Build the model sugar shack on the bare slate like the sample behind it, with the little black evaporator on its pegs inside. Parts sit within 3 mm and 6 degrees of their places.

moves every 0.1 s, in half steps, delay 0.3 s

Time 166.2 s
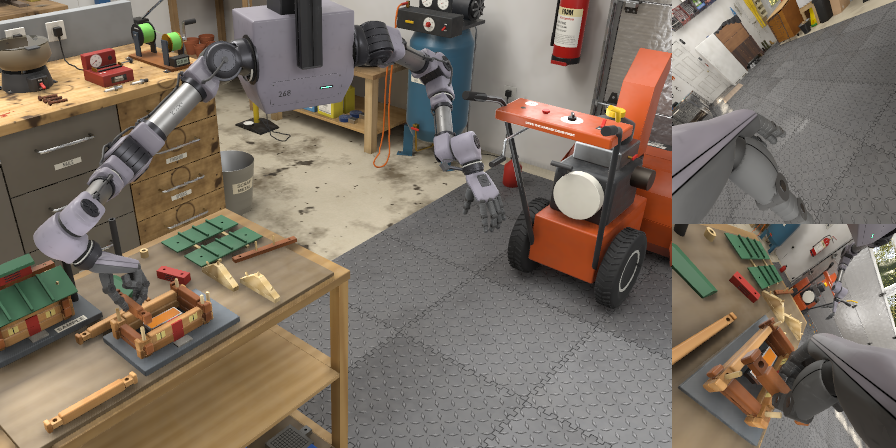C530 R384722549523594474568504573012t515535623i522562625m505561625r488543556l472540551e373668619 L603747686500600500457500590096t515512623i526395624m505394625r484394622l460398603e578662780

hold
hold
R500502500500498500500
R498502500500496502500
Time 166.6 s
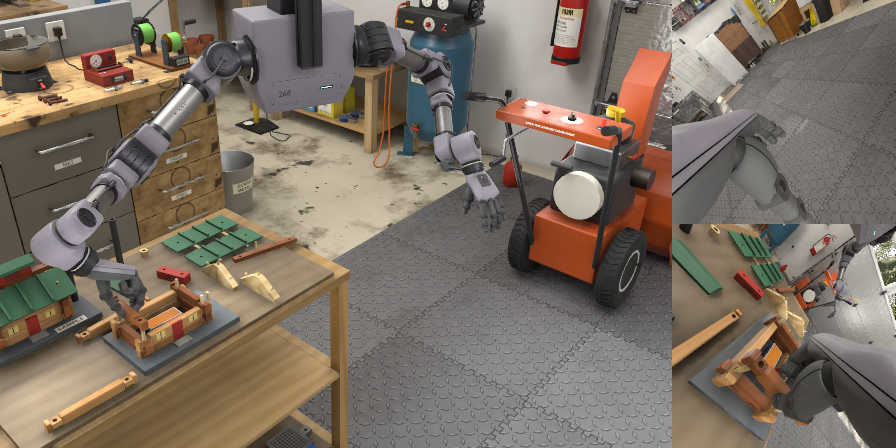C530 R382725548522594474568504573012t515535623i522562625m505561625r488543556l472540551e376668617 L603747686500600500457500590096t515512623i526395624m505394625r484394622l460398603e578662780

R498502500500494502500
R498504500502494502500
R498506500i498479491m500480490
R500508500
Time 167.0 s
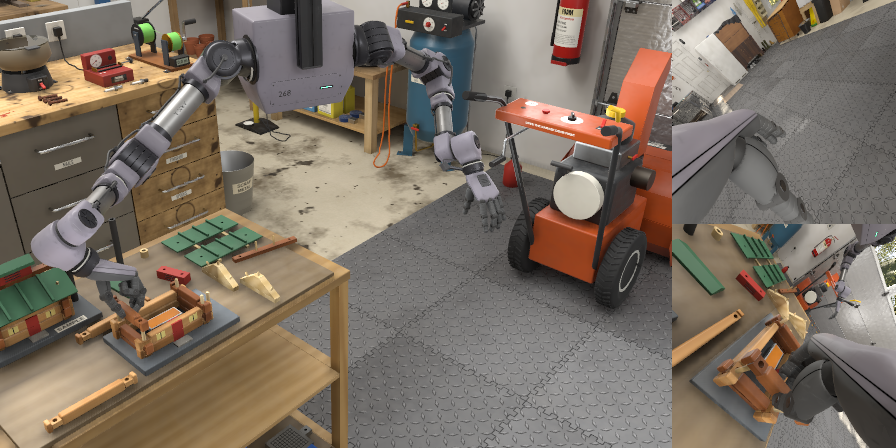C530 R382725548522594474567505574012t515535623i522562625m505561625r488543556l472540551e377668616 L603747686500600500457500590096t515512623i526395624m505394625r484394622l460398603e578662780

R500510502
R500508502
R500506500
R500506498
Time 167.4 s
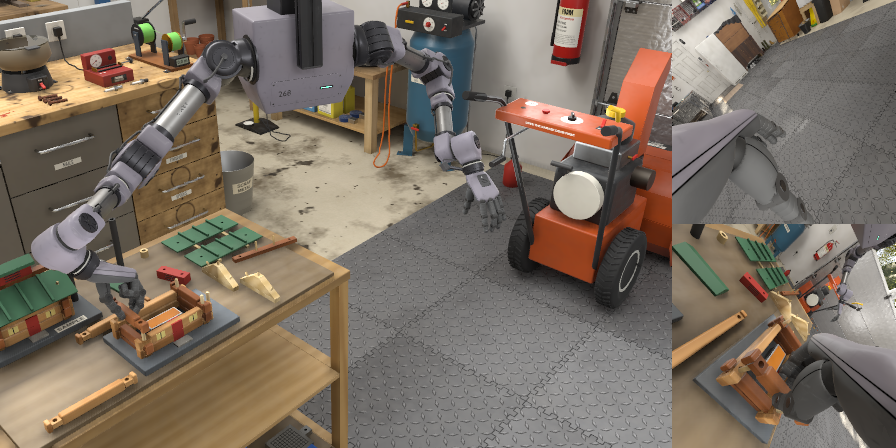C530 R382726548522594476565504576012t515535624i522562625m505561625r488543556l472540551e379668615 L603747686500600500457500590096t515512623i526395624m505394625r484394622l460398603e578662780

R500506498
R500504500
hold
hold
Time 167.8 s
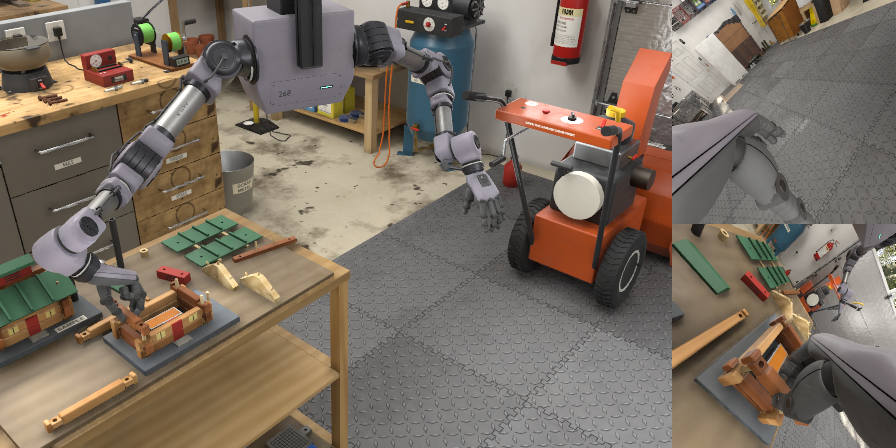C530 R382728548522594476565504576012t515535624i522562625m505561625r488543556l472540551e380669614 L603747686500600500457500590096t515512623i526395624m505394625r484394622l460398603e578662780

hold
R500512502498498498500t505530486i498481492m500483491
R498524502498498496500t505527488i499483493m500484492
R500526504500500496500t504525490i499484494m500485493
R500522504t504523491i499485495m500486494
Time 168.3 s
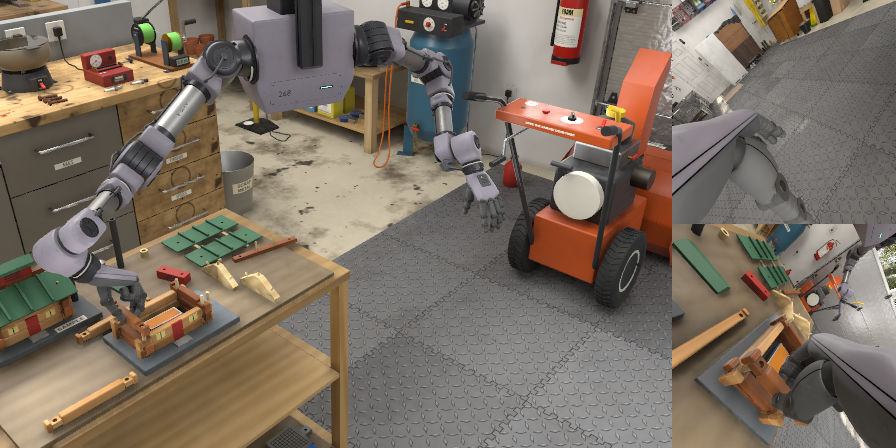C530 R382729548522594476565504576012t515535624i522562625m505561625r488543556l472540551e380669614 L603747686500600500457500590096t515512623i526395624m505394625r484394622l460398603e578662780

R498516502t503522491i499486495m500487494
R498512502t503522492i499487496m500488495
R498510502t503521492i499488495m500489495
R498510502t502516495i499491497m500492497
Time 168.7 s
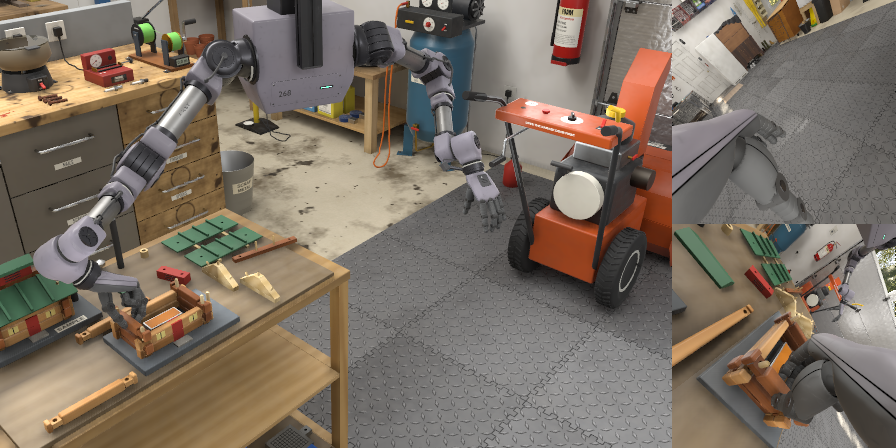C530 R382733549525594475565503576012t515534624i522561625m505560625r488543556l472540551e382669613 L603747686500600500457500590096t515512623i526395624m505394625r484394622l460398603e578662780

Rt501506499i500497499m500497499
Rt501500500i500501500m500500499
Rt500499500m500501500
Ri500501500
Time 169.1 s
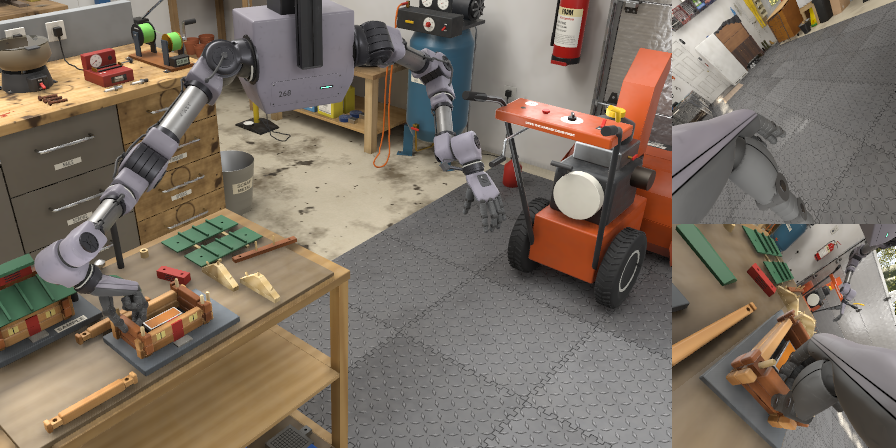C530 R382735549525594475565503576012t515533624i522561625m505560625r488543556l472540551e384669612 L603747686500600500457500590096t515512623i526395624m505394625r484394622l460398603e578662780

Rt500500499i500501500m500501500
Rt500498500i500503500m500503500
Rt501496499i500504500m500505499
Ri500503500m500503500
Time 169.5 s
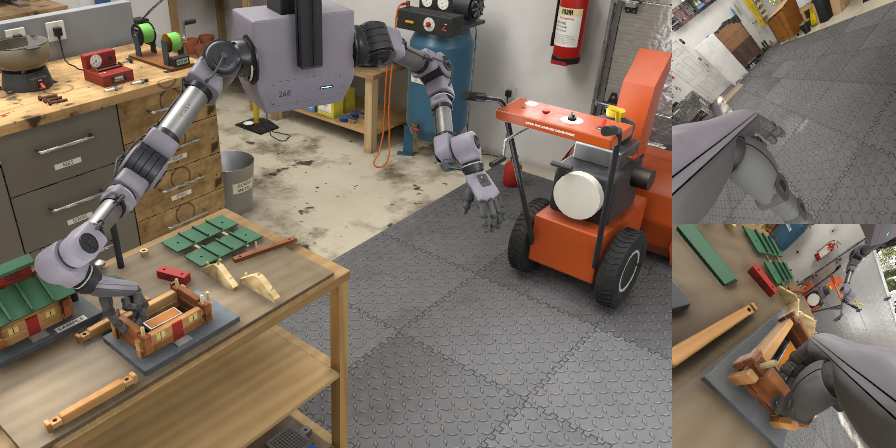C530 R382736549524594475565503576017t515531624i522563625m505562625r488543556l472540551e384669612 L603747686500600500457500590096t515512623i526395624m505394625r484394622l460398603e578662780

Rt500498500i500501500r500498504l500498503
R500496498r500497506l501498505
R500480498r500498508l501498506
R500464500l500499505
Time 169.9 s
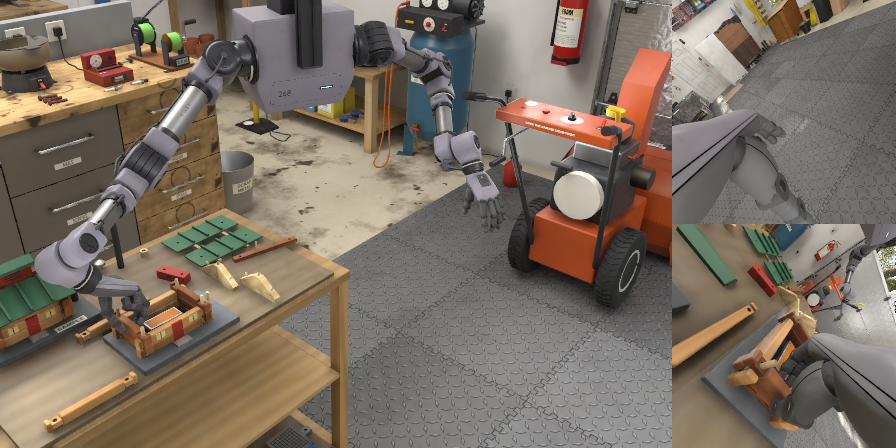C530 R382736549524594475565503576023t516528624i522567625m505566625r488543556l472540551e384669612 L603747686500600500457500590096t515512623i526395624m505394625r484394622l460398603e578662780

R498464500500508500500r500500504l500500504
R496472498500518498500
R496480492498528496500l500500501
R496486486498532496500t500501500i500499500m500499500r500500501
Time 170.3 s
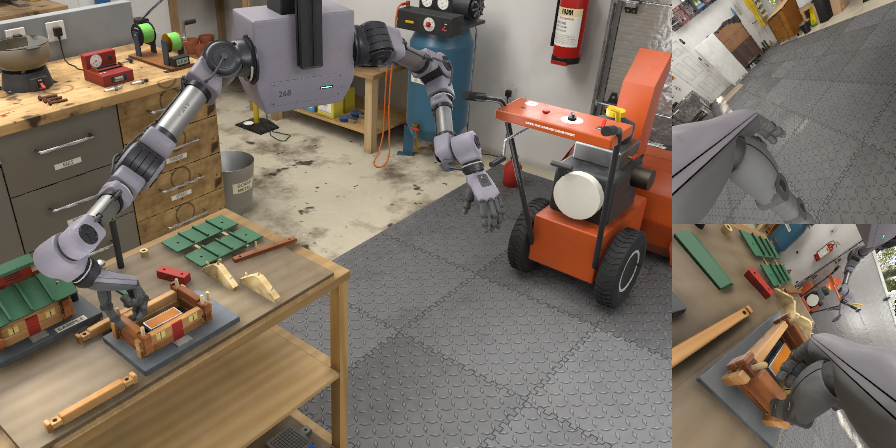C530 R382731549524594475565504576024t515527624i522566625m505566625r489540564l473538558e381669614 L603747686500600500457500590096t515512623i526395624m505394625r484394622l460398603e578662780

R497490478498536496500t500502500
R497492470498538496500t500507498i500496499m500496498r500500499l500500499
R497498464498538496500t499500500i500499500m500499500r500500501l500500501
R495502462498536498500t500504499i500498499m500498499r500500499l500500499
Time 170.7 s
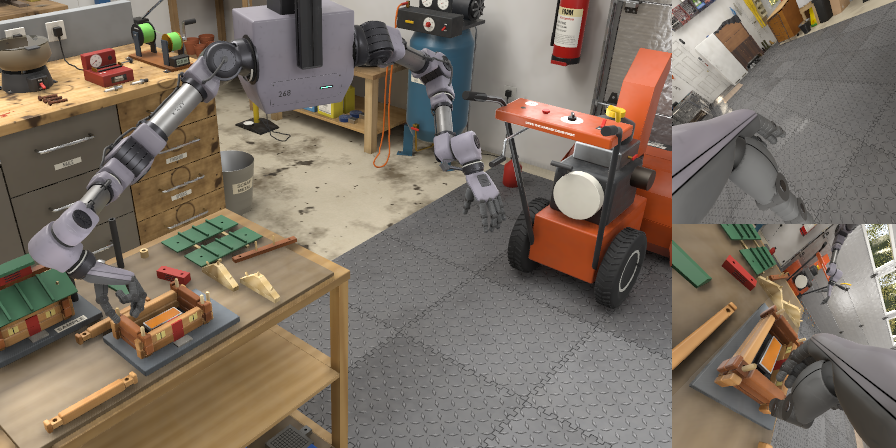C530 R381727546520593470579503561023t515528624i522566625m505566625r489540566l473538559e373668619 L603747686500600500457500590096t515512623i526395624m505394625r484394622l460398603e578661780

R497504458496538498500t500497501i500501501m500502501r500500501l500500501
R499506458496536498500t500501500i500499500m500499500
R499510456496536498500t501505499i500498500m500498500r500500498l500500499
R498512452496538500500t500498501i500501500m500501501r500500501l500500501
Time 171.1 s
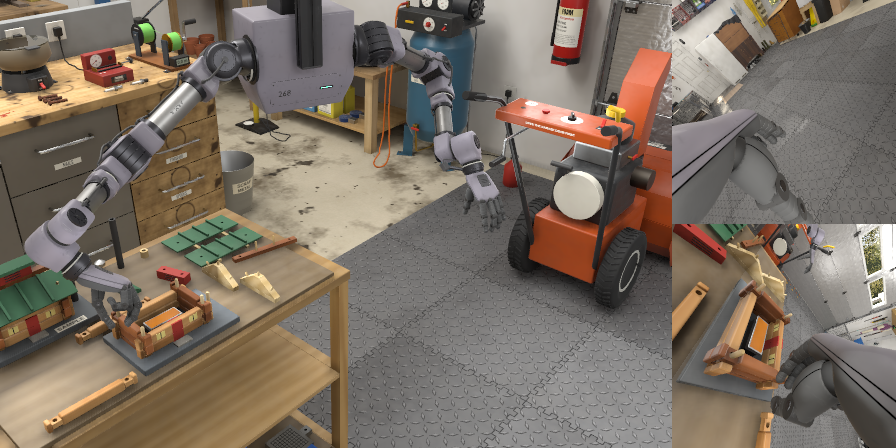C530 R380727538512592464593502537017t515531623i522564625m505563624r489540566l473538559e372667620 L603747686500600500457500590096t515512623i526395624m505394625r484394622l460398603e578662780

R498512450496538500500r500500501l500499500
R498514452496536500500r500500501l500500501
R498514452496538500500m500501500
R499516454496538500500
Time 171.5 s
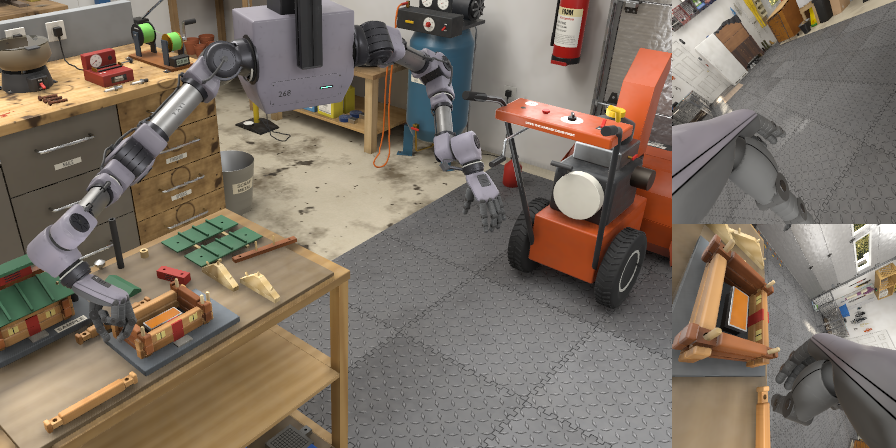C530 R379729529503592460599502510016t515532624i522564625m505563625r489540565l473538559e374668619 L603747686500600500457500590096t515512623i526395624m505394625r484394622l460398603e578662780

R497518458496536500500
R497518458496536500500
R499518462496538502500
R499518464496538502500
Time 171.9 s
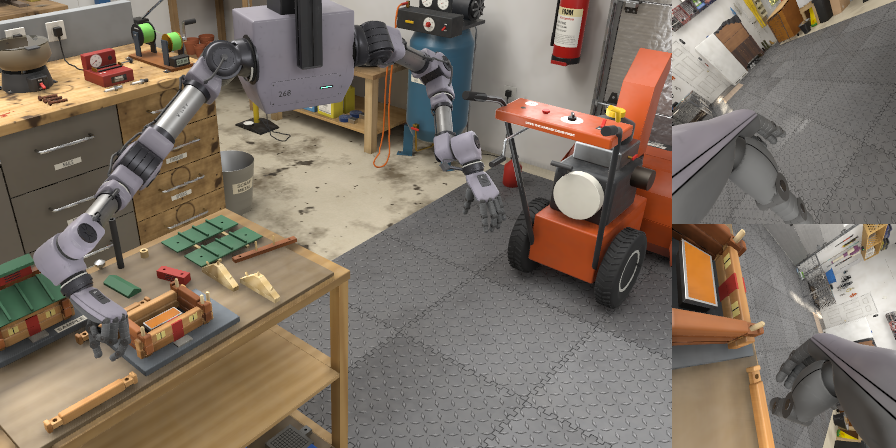C530 R378732519492591459598501483021t515529625i522565625m505565625r489540566l473538560e379670616 L603747686500600500457500590096t515512623i526395624m505394625r484394622l460398603e578662780

R497520470496538502500
R495520474496536502500
R493520482496536502500
R496518490496534502500
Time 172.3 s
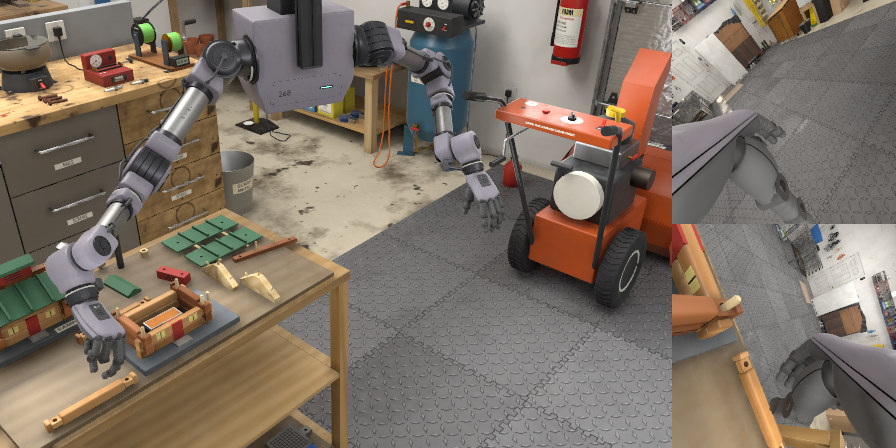C530 R377736511481590461590500456021t515529625i522565625m505565625r489540566l473538560e385672613 L603747686500600500457500590096t515512623i526395624m505394625r484394622l460398603e578662780

R498518496498526502500
R498518500498516502500
R498512500498508502500
R498506500
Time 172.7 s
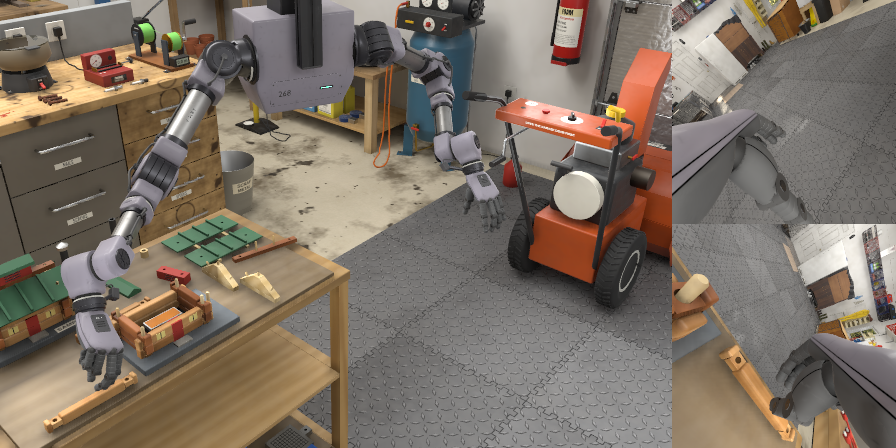C530 R376739508471589464577500437021t515529625i522565625m505565625r489540566l473538560e389677614 L603747686500600500457500590096t515512623i526395624m505394625r484394622l460398603e578662780

R500502500
hold
hold
hold
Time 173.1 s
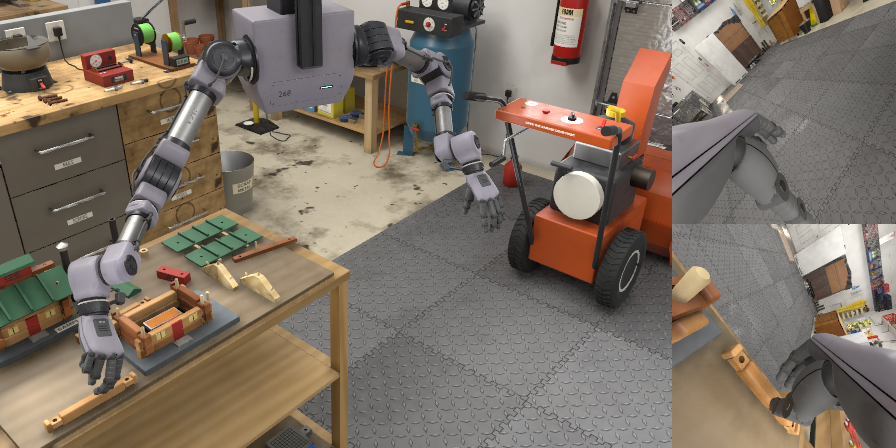C530 R375742508468588466572500431021t515529625i522565625m505565625r489540566l473538560e391678615 L603747686500600500457500590096t515512623i526395624m505394625r484394622l460398603e578662780

R500510498500502500500
R500518496
R502522498
R500522500
R500520500
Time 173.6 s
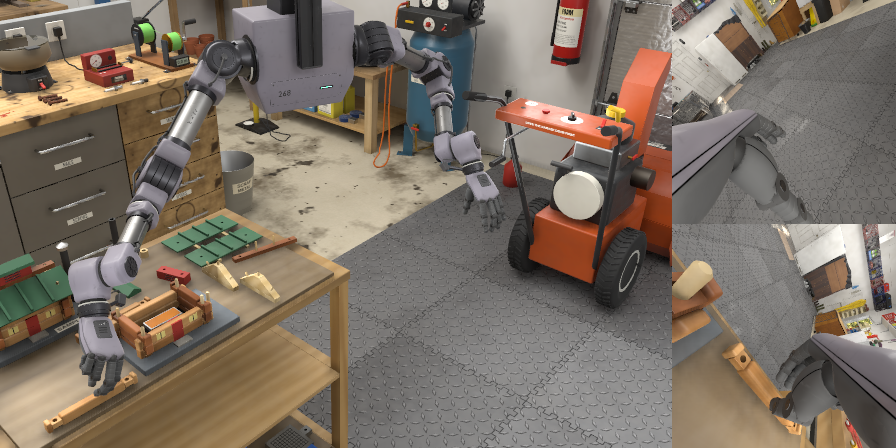C530 R375743508467588466572500430021t515529625i522565625m505565625r489540566l473538560e392678615 L603747686500600500457500590096t515512623i526395624m505394625r484394622l460398603e578662780

R500518500
hold
R500504500
hold
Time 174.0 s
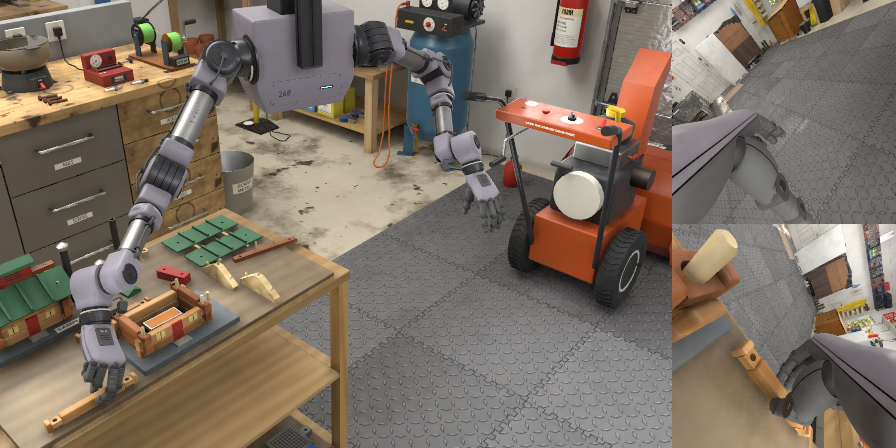C530 R376747507467588466572500430021t515529625i522565625m505565625r489540566l473538560e395677612 L603747686500600500457500590096t515512623i526395624m505394625r484394622l460398603e578662780

Rt500505500i500497500m500496500
Rt500506500i500496500m500495500
Rt500506500i500496500m500495500
Rt500501500i500495500m500499500
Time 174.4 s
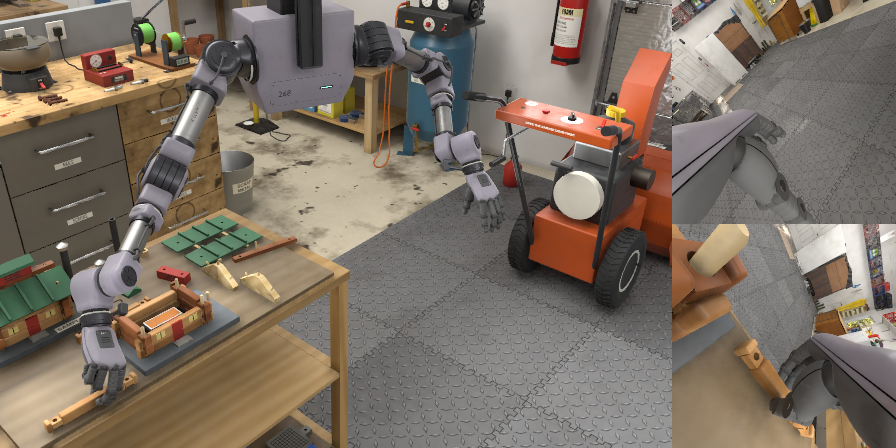C530 R376749507467588466572500430021t515529625i522565625m505565625r489540566l473538560e396676611 L603747686500600500457500590096t515512623i526395624m505394625r484394622l460398603e578662780

Rt501508497i500497499m500496498
Rt502521492i499492497m500490495r500500497l500500498
R502490502t504534485i499486494m500485492
R506472504t505539480i498481492m500481490r500500497l500500497
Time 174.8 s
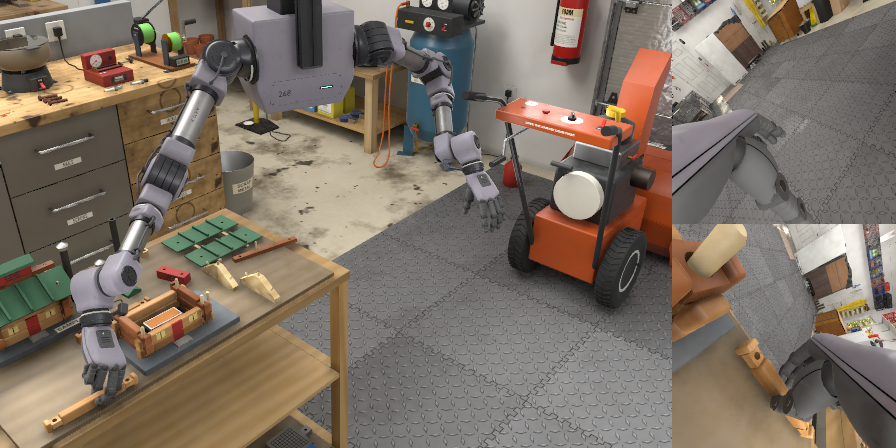C530 R376748507467588466572500430016t515531625i522561626m505562626r489540566l473538560e396676611 L603747686500600500457500590096t515512623i526395624m505394625r484394622l460398603e578662780

R516456513r500500497
R537444529502498500500r500500497l500500498
R553438542i498480492l500500498
R564436556r500500497l500500498
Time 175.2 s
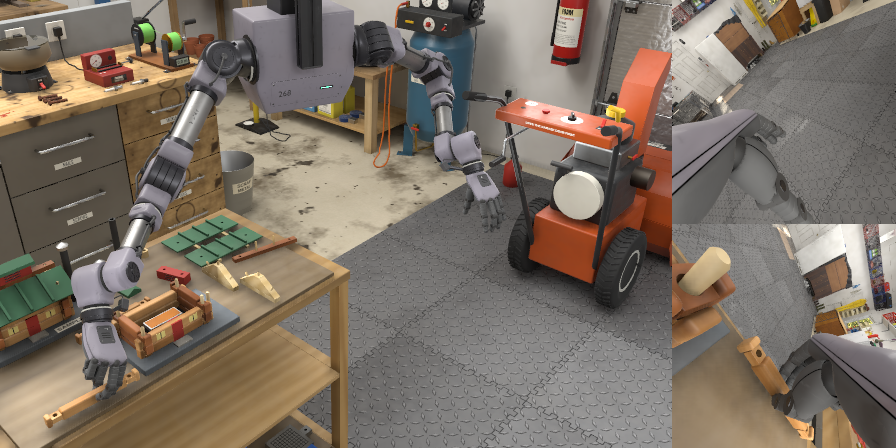C530 R377745508467588466572500430012t515535624i522561625m505561625r489540563l473538557e394678613 L603747686500600500457500590096t515512623i526395624m505394625r484394622l460398603e578662780

R564440566
R562446574500498500500r500501497l500501498
R559452580
R557462588
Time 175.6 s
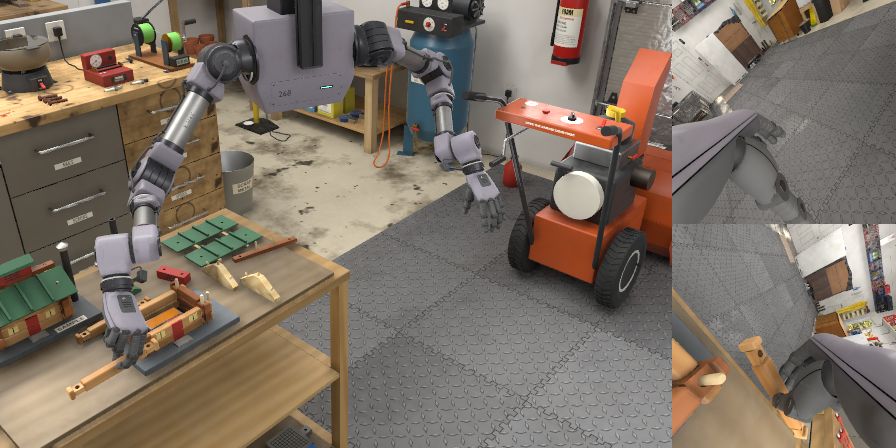C530 R387733516467588467572501431012t514535624i522562625m505561625r489540560l473538555e383685628 L603747686500600500457500590096t515512623i526395624m505394625r484394622l460398603e578661780

R549474593t507535482i498479491r500501499l500501498
R543486593
R535496587
R526506575500500498500r500501499l500501499
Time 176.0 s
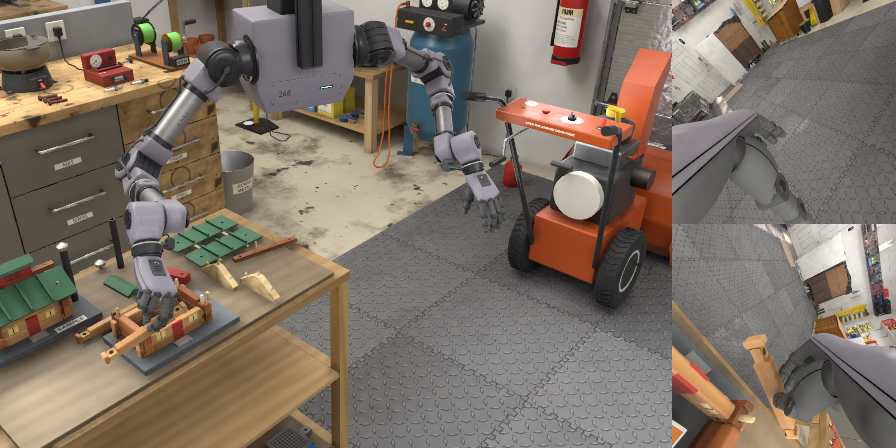C530 R401722536467588466573501431010t514536623i522562625m505560625r488541557l473539553e371685642 L603747686500600500457500590096t515512623i526395624m505394625r484394622l460398603e578661780

R518514557
R509520538
R505520522
R502512508
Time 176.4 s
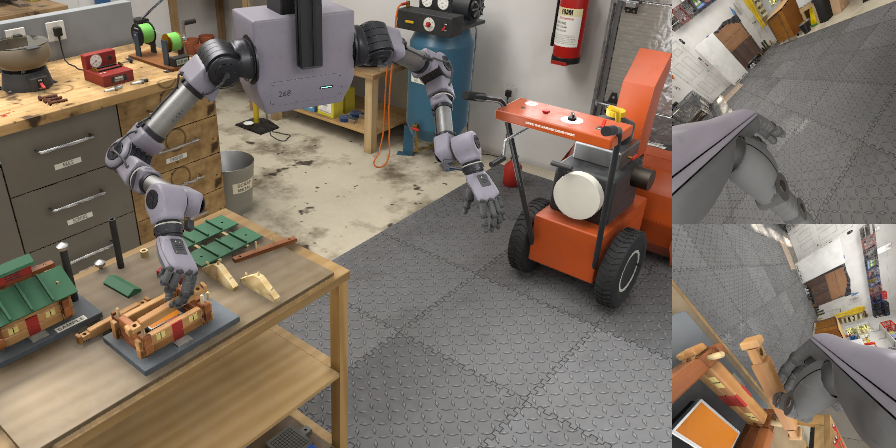C530 R408722553468588466573500431010t514536624i522562625m505560625r488542556l472540551e362682653 L603747686500600500457500590096t515512623i526395624m505394625r484394622l460398603e578661780

R500506502
hold
hold
R498498500500498498500
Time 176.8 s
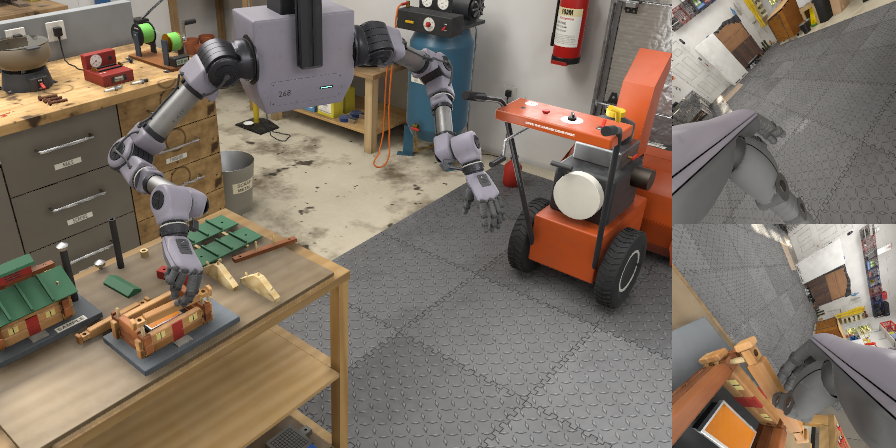C530 R409725557468588466573500431010t515536624i522562625m505560624r488543556l472540551e362683658 L603747686500600500457500590096t515512623i526395624m505394625r484394622l460398603e578662780

R498496500498498496500i498478490m500483492
R498496502496498496500
R498500502496498494500
R500500500496496494500
R498500500494496494500
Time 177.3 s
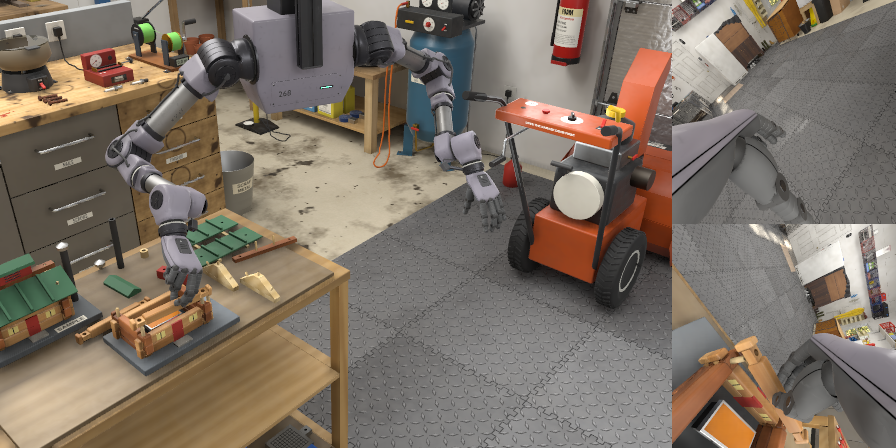C530 R409724557469588465573499432010t515536624i522562625m505560624r488543556l472540551e361681658 L603747686500600500457500590096t515512623i526395624m505394625r484394622l460398603e578662780

R498500500494498494500
R498502502496498494500
R498502500496496494500
R498500500496496494500
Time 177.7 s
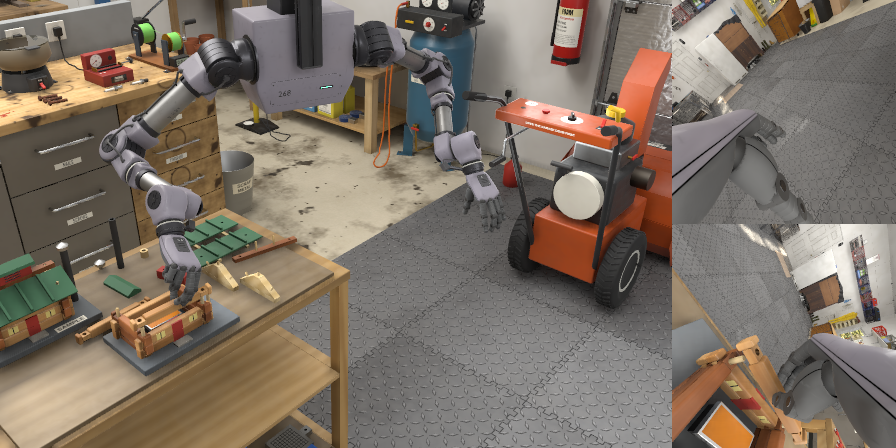C530 R408724557473588460575493434010t515536624i522562625m505559625r488543556l472540551e357677659 L603747686500600500457500590096t515512623i526395624m505394625r484394622l460398603e578662780

R498500500496496496500
R500502502496496496500
R500502502496498494500
R498500502494498494500
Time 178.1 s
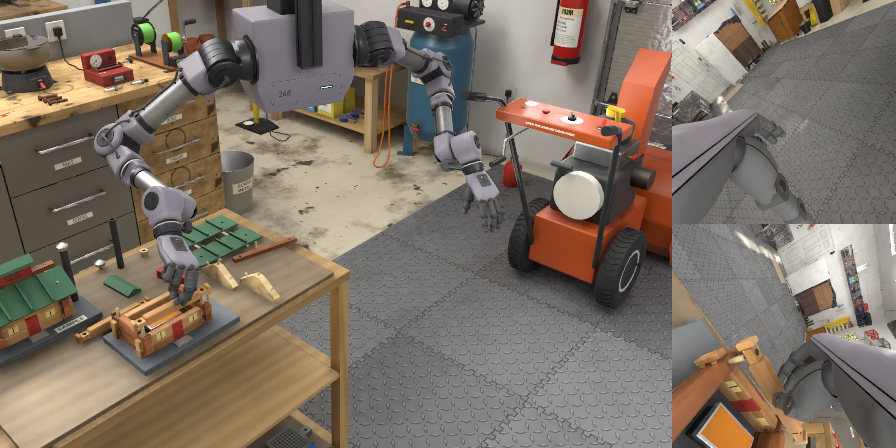C530 R408724557477587457576488436010t515536624i522562625m505559625r488543556l472540551e354674659 L603747686500600500457500590096t515512623i526395624m505394625r484394622l460398603e578662780

R498500500494496494500
R498502500496496494500
R498500500496496494500
R500500502496496496500
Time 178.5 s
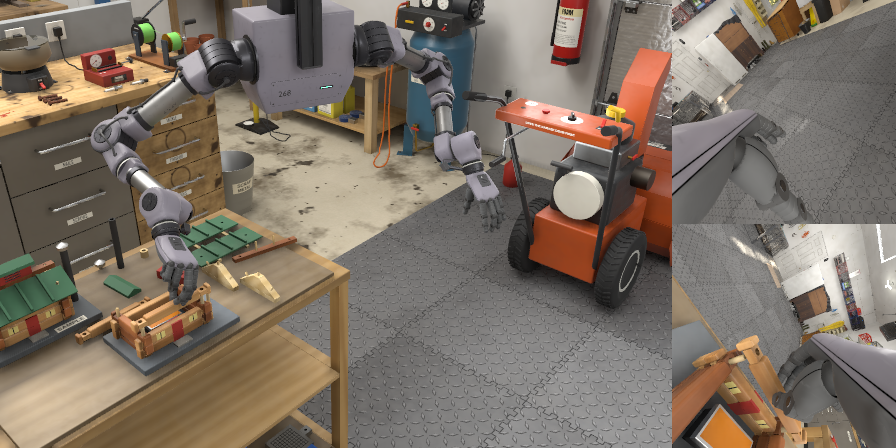C530 R408724558481586453576483438010t515536624i522562625m505559625r488543556l472540551e352671660 L603747686500600500457500590096t515512623i526395624m505394625r484394622l460398603e578662780

hold
R500502500500500498500
R502500500
hold
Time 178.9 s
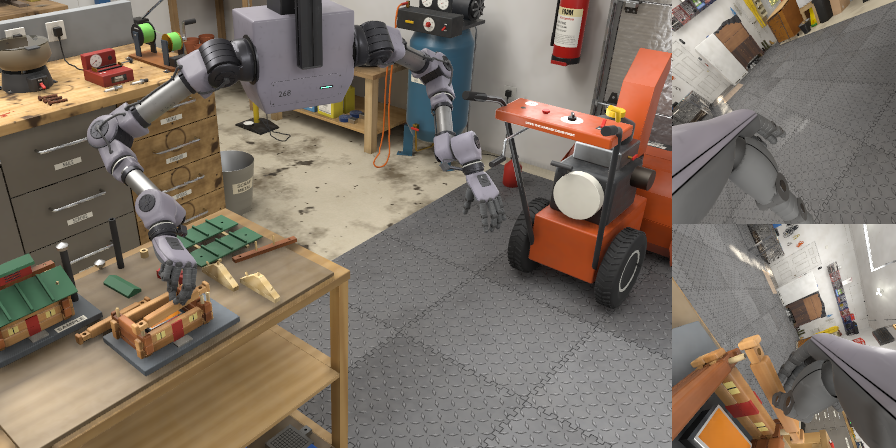C530 R408724557485585450577479440010t515536624i522562625m505559625r488543556l472540551e351669660 L603747686500600500457500590096t515512623i526395624m505394625r484394622l460398603e578662780

hold
hold
Ri498477489m500484492
hold
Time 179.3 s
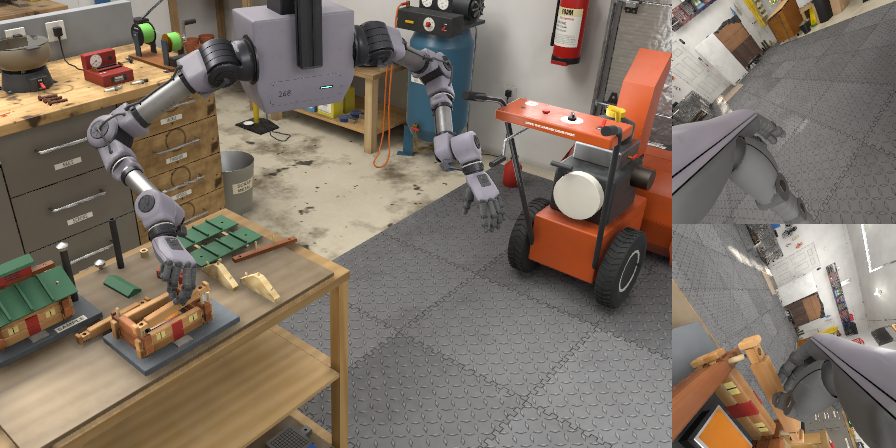C530 R408724557486585449577478441010t515536624i522562625m505559625r488543556l472540551e351669660 L603747686500600500457500590096t515512623i526395624m505394625r484394622l460398603e578662780

hold
R502502502496500504500
R502502502494500506500
R504502504492500508500
R504502502492500508500
R502504502
R502504502498500502500
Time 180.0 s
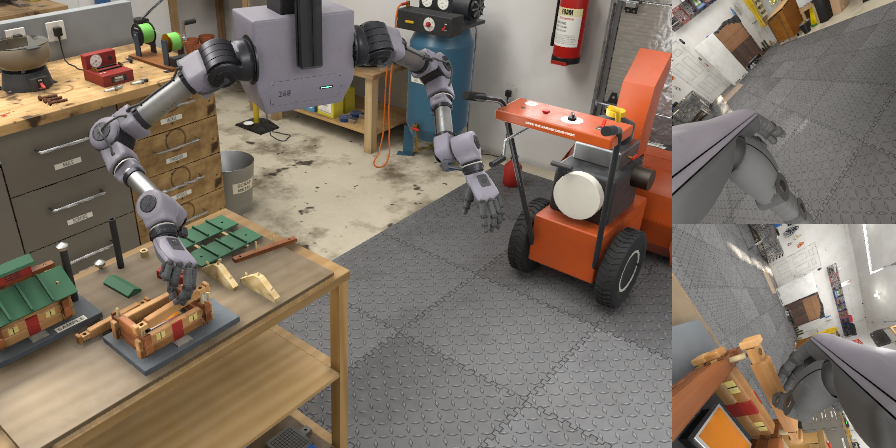C530 R408725558484584448578478441010t515536624i522562625m505559625r488543556l472540551e352671662 L603747686500600500457500590096t515512623i526395624m505394625r484394622l460398603e578662780

R500504502
R500508502
R500508500
R502506500
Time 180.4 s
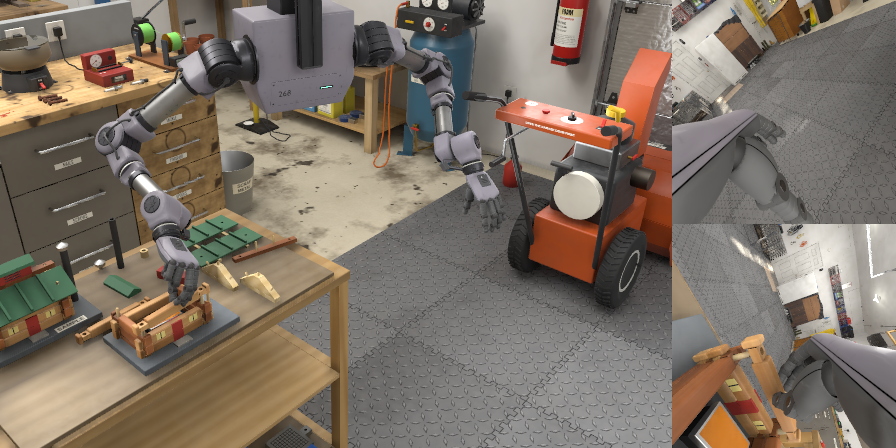C530 R408725558481581445579479442010t515536624i522562625m505559625r488543556l472540551e354675664 L603747686500600500457500590096t515512623i526395624m505394625r484394622l460398603e578662780

R502504500
R500504500
hold
hold
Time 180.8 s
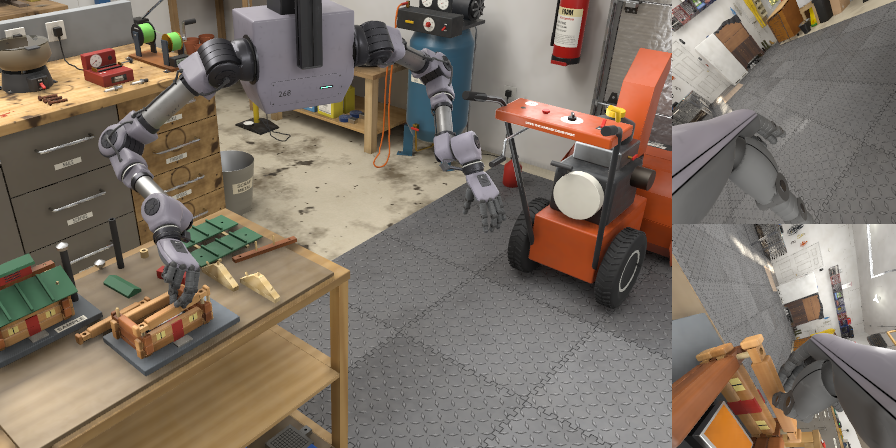C530 R408726558480581445579479442010t515536624i522562625m505559625r488543556l472540551e356677665 L603747686500600500457500590096t515512623i526395624m505394625r484394622l460398603e578662780

hold
R500502502t505529487i498481492m500487494
R502504502498502502500t504524490i499483493m500489495
R502506502t504521492i499484494m500491496
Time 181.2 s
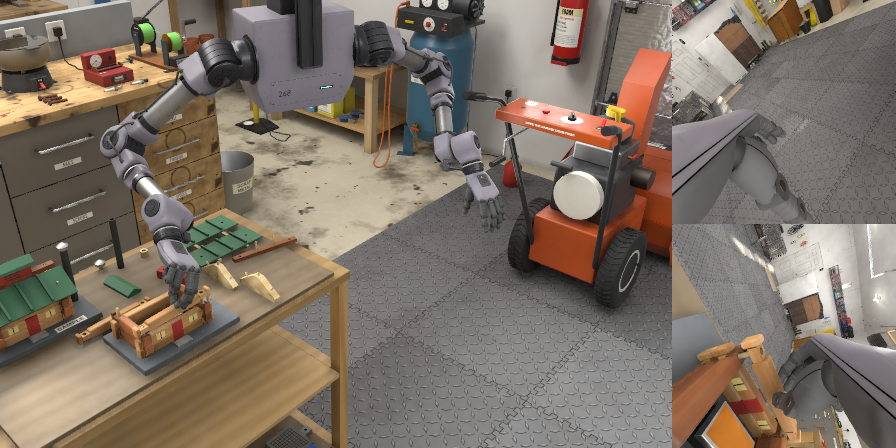C530 R408727558480581445578479442010t515536624i522562625m505559625r488543556l472540551e356678665 L603747686500600500457500590096t515512623i526395624m505394625r484394622l460398603e578662780

R502506502496500502500t504519493i499486494m500492496
R500504502t503518494i499486495m500493497
R500504504498502500500t503517494m500494497
R500506504498502500500t503518494
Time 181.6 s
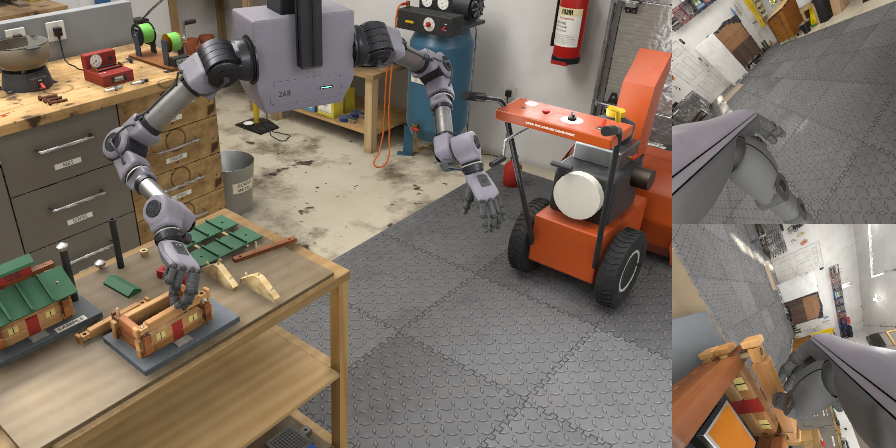C530 R408728558479580444578479441011t515535624i522562625m505559625r488543556l472540551e358680666 L603747686500600500457500590096t515512623i526395624m505394625r484394622l460398603e578662780

R500508504t503519493i499485494
R500508504
R500510504
R500512504500502500500t503521492i499484494m500492497
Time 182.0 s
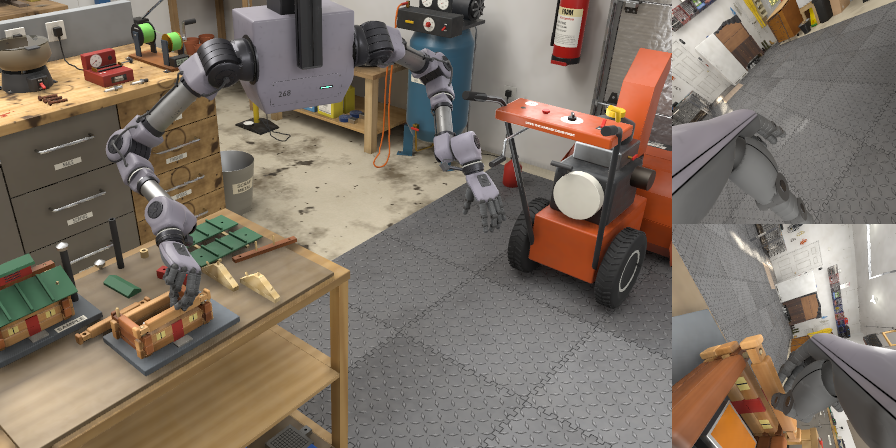C530 R408729558478579442578479441011t515534624i522562625m505559625r488543556l472540551e359682668 L603747686500600500457500590096t515512623i526395624m505394625r484394622l460398603e578662780

R500512504t502516495i499488496m500494498
R500508502t501505499i500496499m500498499
Rt500499500i500501500m500500499
Rm500501500
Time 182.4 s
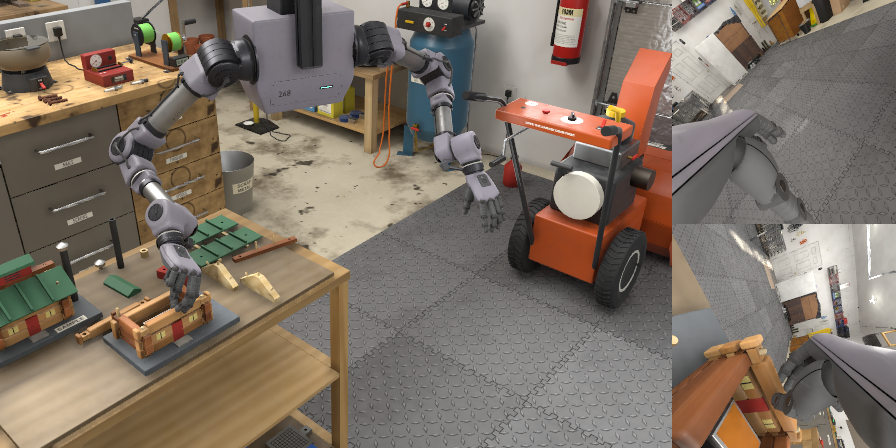C530 R408730558478579442578478441011t515535624i522562625m505559625r488543556l472540551e361683669 L603747686500600500457500590096t515512623i526395624m505394625r484394622l460398603e578662780

Rt501499500m500501500
R500502502t501499500i500500499m500501500
Rt501497500i500502500m500504500
Rt500496500i500504500m500505500
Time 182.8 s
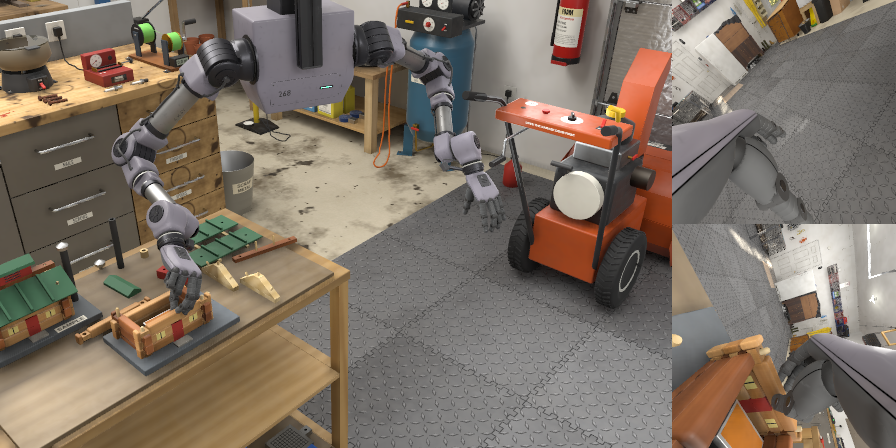C530 R408731558478578442577478441014t515533624i522564625m505560625r488543556l472540551e361684669 L603747686500600500457500590096t515512623i526395624m505394625r484394622l460398603e578662780

Rm500505501
Ri500501500m500504500
R500498500t500499500i500499500m500501500r500499502l500499501
R500486500t500499500i500498500r500499505l500499504
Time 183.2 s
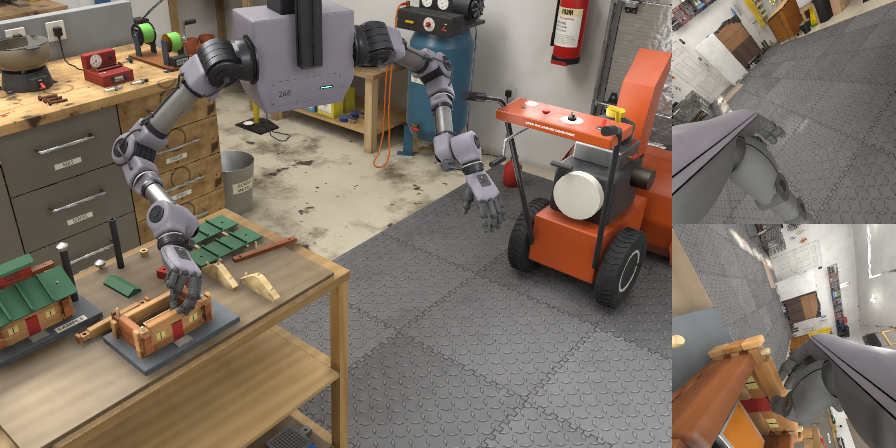C530 R408731558478579442577478441021t516530624i522567625m505564625r488543556l472540551e361684670 L603747686500600500457500590096t515512623i526395624m505394625r484394622l460398603e578662780

R500472500r500497506l501498506
R500458498t500499500r500498506l501498506
R498452498t500499500r500499505l500499504
R500456500r500500504l500500503
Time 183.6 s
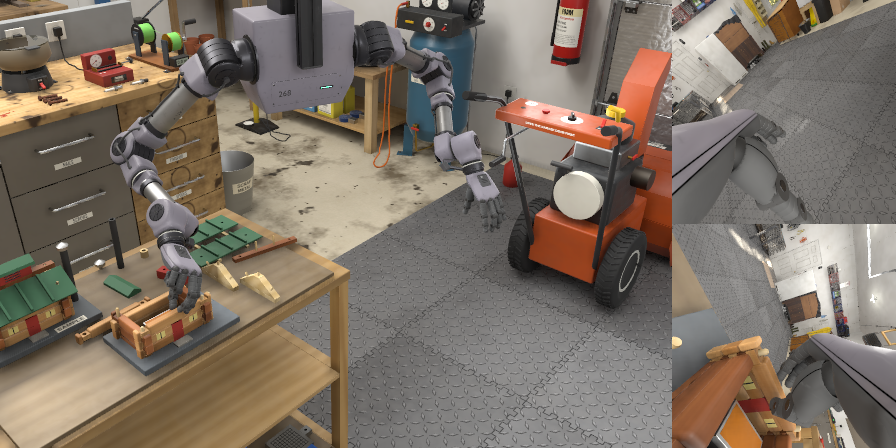C530 R408729559478579442577478441023t515529624i522567625m505566625r488542559l472539553e360683669 L603747686500600500457500590096t515512623i526395624m505394625r484394622l460398603e578662780

R500468500
R502482500l500500501
Rr500500501
hold
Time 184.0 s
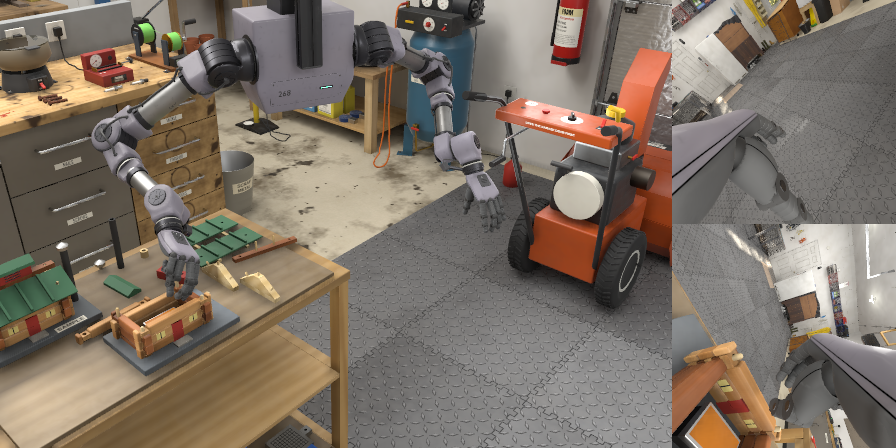C530 R408720558478579442578478441024t515528624i522566625m505566625r489540565l473538559e352672663 L603747686500600500457500590096t515512623i526395624m505394625r484394622l460398603e578661780

hold
L500498500
Re508508510 L500492500e500492500
R500502500e519518519 L500484500e498486500
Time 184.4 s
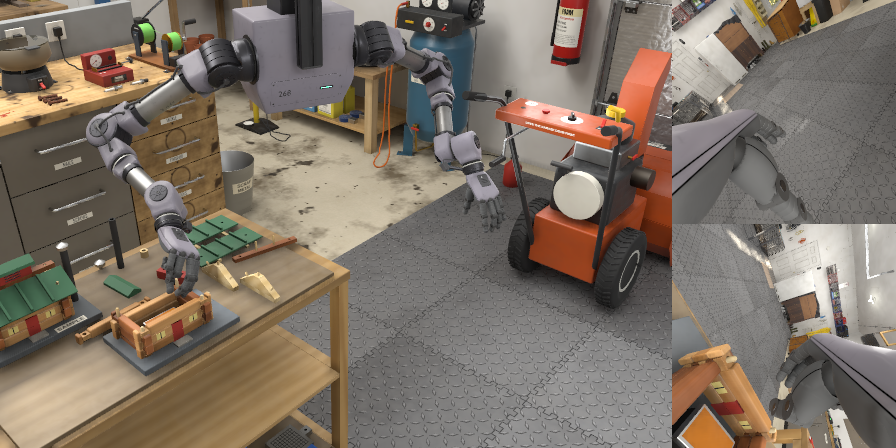C530 R408719558478579442578478441024t515528624i522566625m505566625r489540566l473538559e350668661 L603747686500600500457500590096t515512623i526395624m505394625r484394622l460398603e578662780

Re527520525 L500476500e498478500
Re531518527 L500468500e498470500
Re535512527 L500464500e498464500
Re535508525 L500462502e498462500
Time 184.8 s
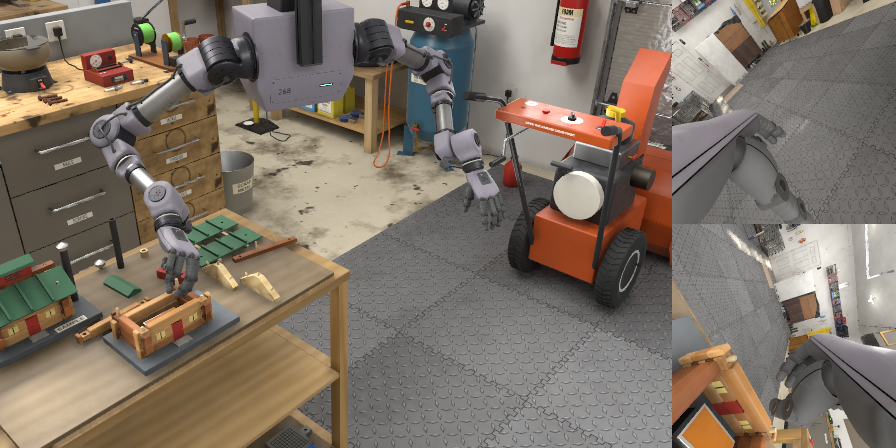C530 R408719558478579442577478441024t515528624i522566625m505566625r489540566l473538559e352669663 L603744686500600500457500590096t515512623i526395624m505394625r484394622l460398603e578660780

Re535502521 L500462502e500462500
Re531498517 L500464500e500464500
R500498500e526494513 L500468500e500468500
Re520494509 L500474500e500474500
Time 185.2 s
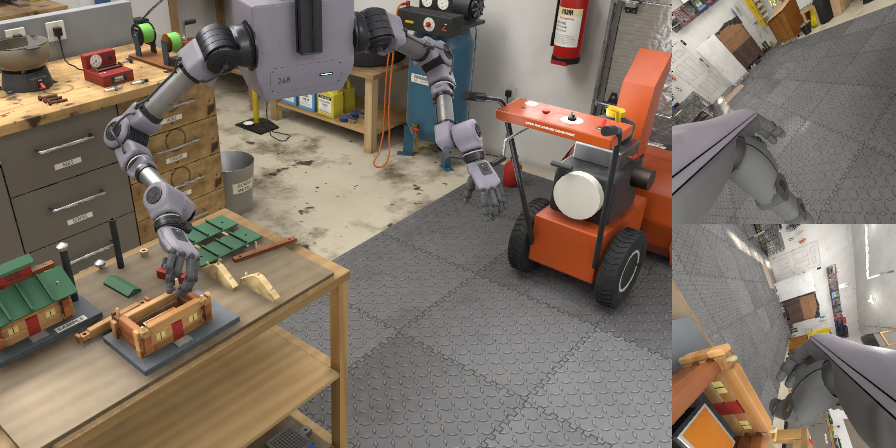C530 R408719558478579442578478441024t515528624i522566625m505566625r489540566l473538559e359672668 L603737686500600500457500590096t515512623i526395624m505394625r484394622l460398603e578652780

Re514494508 L500480500e500480500
Le500490500
L500496500
hold
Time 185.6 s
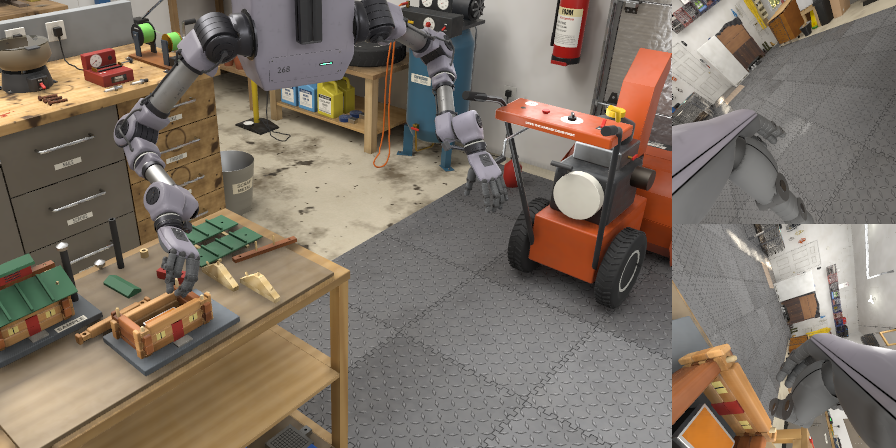C530 R408719558478579442578478441024t515528624i522566625m505566625r489540566l473538559e364671671 L603730686500600500457500590096t515512623i526395624m505394625r484394622l460398603e578645780

hold
hold
B497503499
B488510494
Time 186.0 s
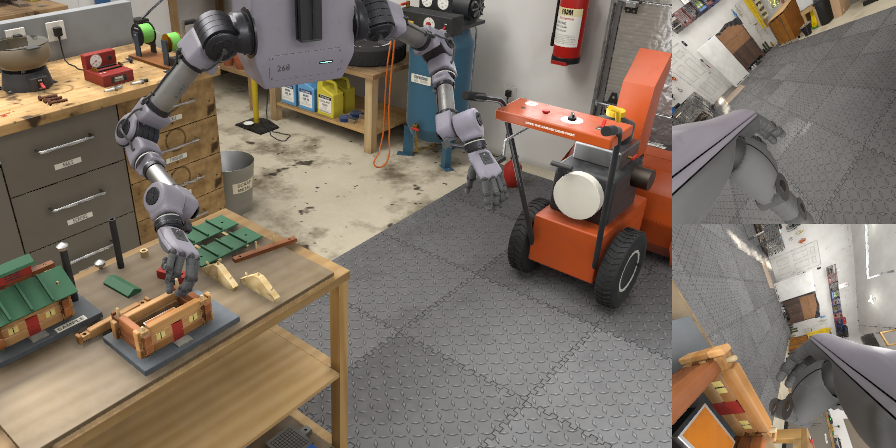C530 R408719558478579442577478441024t515528624i522566625m505566625r489540566l473538559e365671671 L603729686500600500457500590096t515512623i526395624m505394625r484394622l460398603e578644780

B476520488
B465529482
B459535480
B458536480
B463532482
